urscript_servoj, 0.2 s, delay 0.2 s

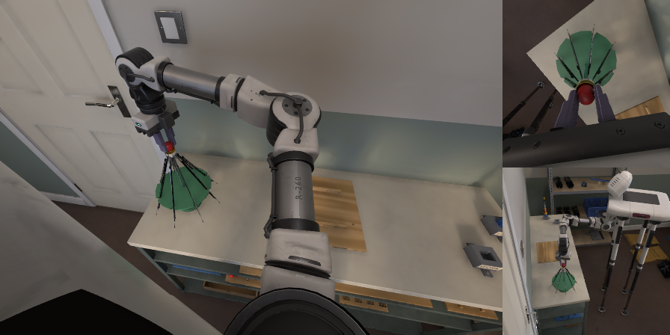R joints -18 102 -85 83 -78 97 10, 523 493 301, 0 -1 -100, 100 3 0, 25. Torso joints 677. Base. Head 30 47. Camera 239 40 708, 59 34 -73, 50 -87 0
servoj([-0.3055, 1.7845, -1.4802, 1.4535, -1.3624, 1.6919, 0.1805])
rq_move(197)
set_torso([0.677])
set_base([0.000, 0.000, 0.0000])
set_head([0.5249, 0.8210])

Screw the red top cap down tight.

servoj([-0.3052, 1.7970, -1.4965, 1.4580, -1.3544, 1.6734, 0.4172])
rq_move(255)
set_base([0.000, 0.000, 0.0002])
